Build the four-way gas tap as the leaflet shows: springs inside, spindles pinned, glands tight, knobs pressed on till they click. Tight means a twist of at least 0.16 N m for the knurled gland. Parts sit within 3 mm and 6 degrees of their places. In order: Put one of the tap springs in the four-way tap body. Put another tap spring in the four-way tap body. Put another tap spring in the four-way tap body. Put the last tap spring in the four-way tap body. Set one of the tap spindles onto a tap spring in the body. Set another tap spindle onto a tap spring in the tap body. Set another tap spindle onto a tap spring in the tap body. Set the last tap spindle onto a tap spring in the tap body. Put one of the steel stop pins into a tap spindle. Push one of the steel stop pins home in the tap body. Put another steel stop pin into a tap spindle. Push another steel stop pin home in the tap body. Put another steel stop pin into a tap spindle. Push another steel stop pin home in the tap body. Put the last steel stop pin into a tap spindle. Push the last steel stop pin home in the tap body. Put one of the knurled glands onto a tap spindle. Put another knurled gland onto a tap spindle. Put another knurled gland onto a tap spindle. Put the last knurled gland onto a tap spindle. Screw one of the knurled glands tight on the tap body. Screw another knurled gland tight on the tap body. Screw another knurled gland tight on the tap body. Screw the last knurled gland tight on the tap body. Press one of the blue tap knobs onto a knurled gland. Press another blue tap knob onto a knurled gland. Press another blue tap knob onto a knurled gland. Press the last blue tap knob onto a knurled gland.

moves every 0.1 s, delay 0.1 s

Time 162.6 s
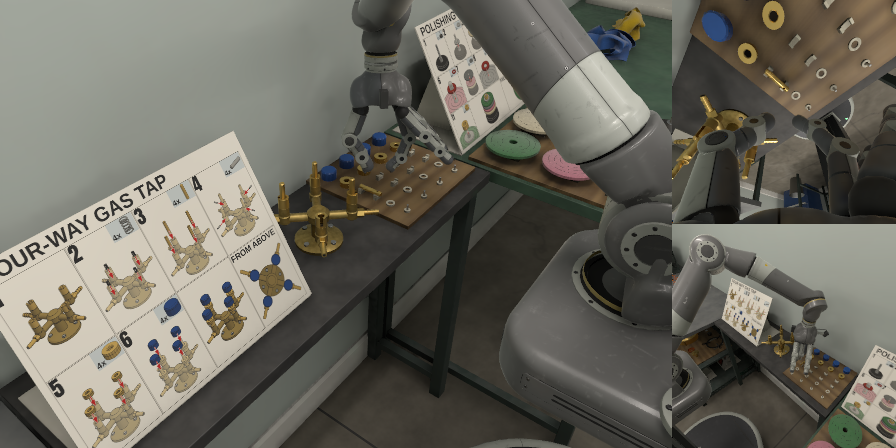C537 R524652502505599484599497510022t500476676i530625657m500521678r470625657e535537427

R497505506505485499500m500499500
R497506506504485500500t500501500m500499500
R498506505502484500500m500499500
R498506504501484500500m500501500
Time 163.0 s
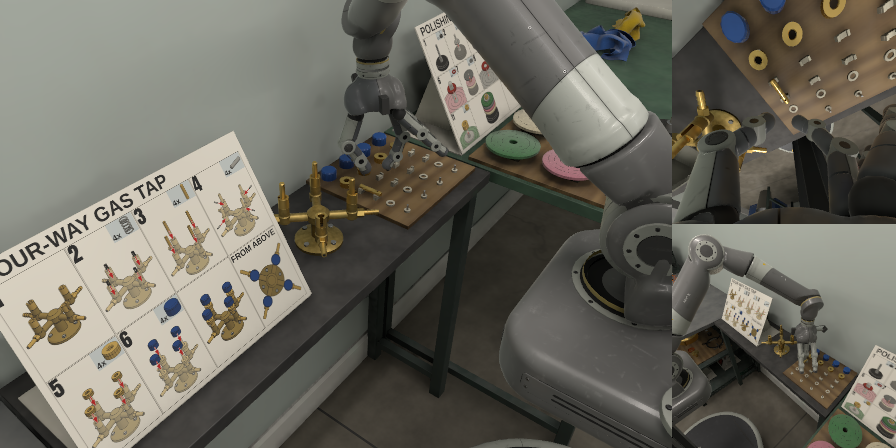C537 R523655504509599491594495534021t500476676i530625657m500521678r470625657e534538426

R497507505500484501500m500499500
R496507505499483502500t500501500m500499500
R497507505498483501500m500499500
R497507505498483501500
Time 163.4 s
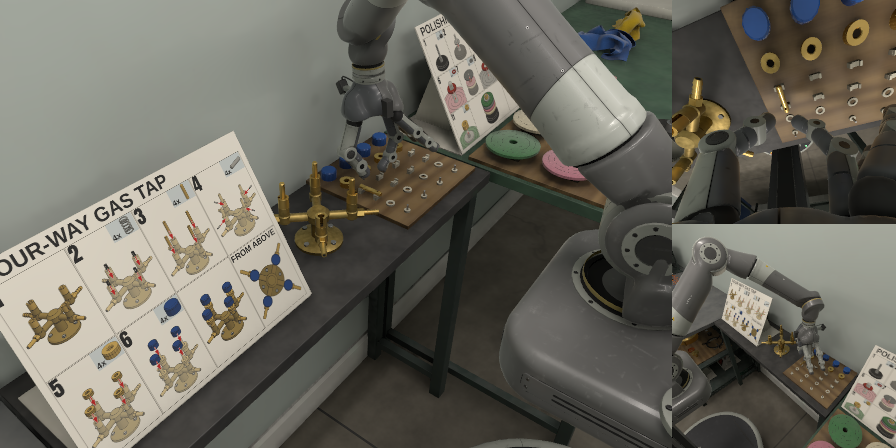C537 R522658507509599491582497558020t500477676i530625657m500520678r470625657e534540429

R496508504498484501500m500499500
R497509504499486501500t500501500m500499500
R498511503499488501500t500500501
R499511501499491501500t500501500
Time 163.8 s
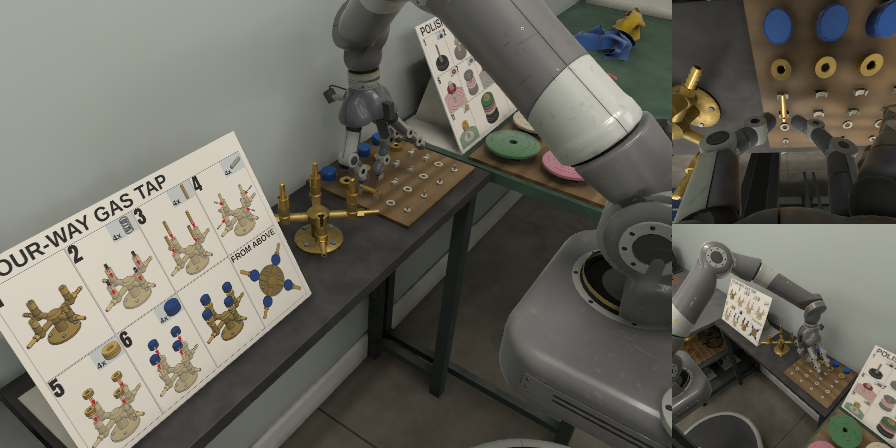C537 R520662509510599491567500575018t500478676i530625657m500519678r470625657e534543432

R500511501500494501500
R500507500500497501500t500501500
hold
R500500500
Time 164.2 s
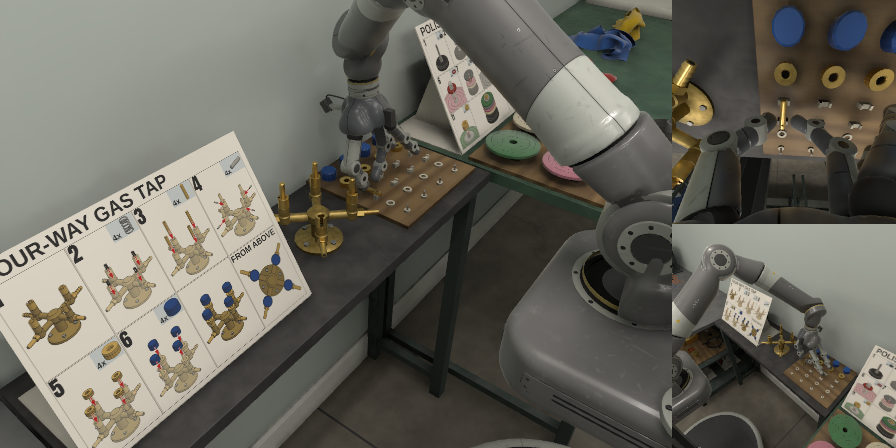C537 R520665509509599491562501578018t500478676i530625657m500519678r470625657e533544434

hold
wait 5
R500502500
R500504500
R500506500
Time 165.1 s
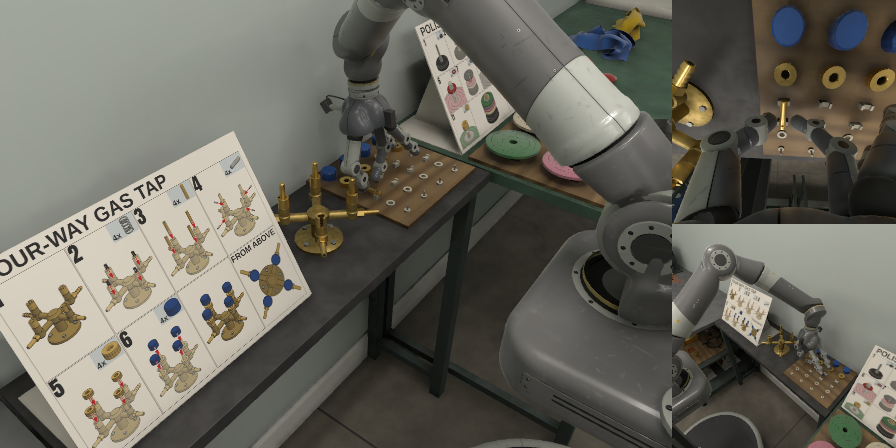C537 R520666509509599491562501578017t500478676i530625657m500519678r470625657e533544434

R500508500
R499508500
R499506499
R500504499
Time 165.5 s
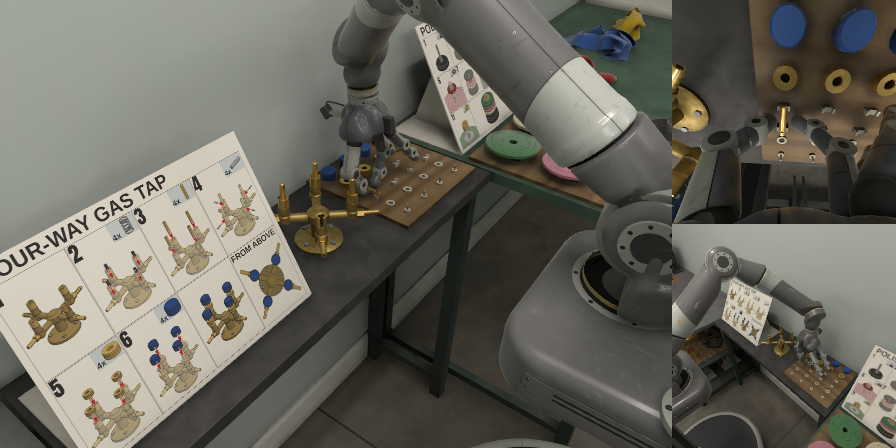C537 R520670509509599491562501578017t500478676i530625657m500519678r470625657e532546435

R500503500
R500502500
hold
hold
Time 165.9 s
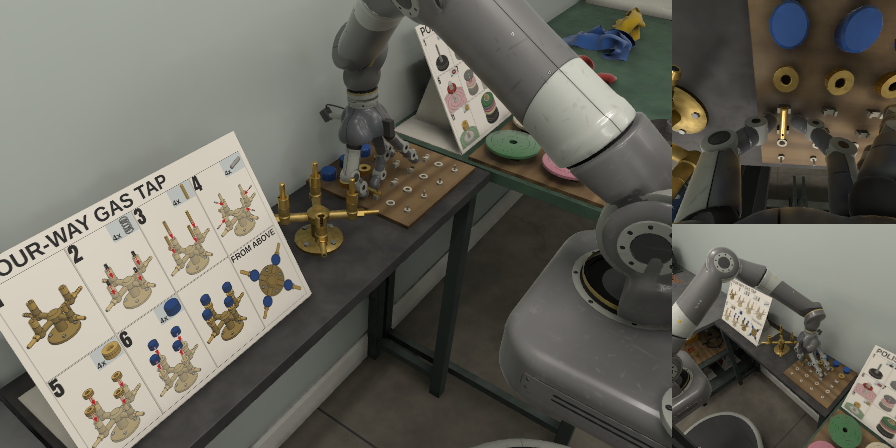C537 R520670508509599491562501578017t500478676i530625657m500519678r470625657e532546435

hold
Rt500504499i500499501m500494498r500499501
Rt500502500i500501500m500498500r500500499
Rt500505499i500498502m500493498r500499501
Rt500503500i500500499m500499501r500501499
Rt500502499i500499501m500498499r500502498
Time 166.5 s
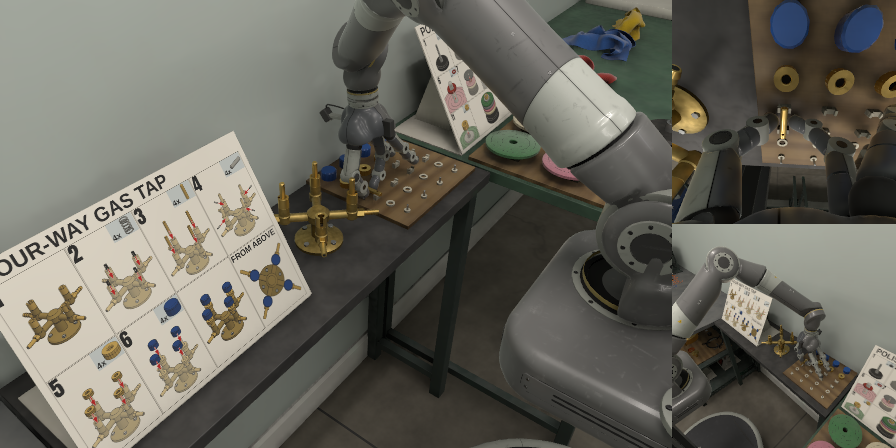C537 R520670509509599491562501578010t500481675i530624658m500515677r470622660e532546435

Rt500506498i500499501m500491497r500499500
Rt500511496i500496503m500483493r500495504
Rt500512495i500492507m500482492r500493506
Ri500491507m500484493r500494505
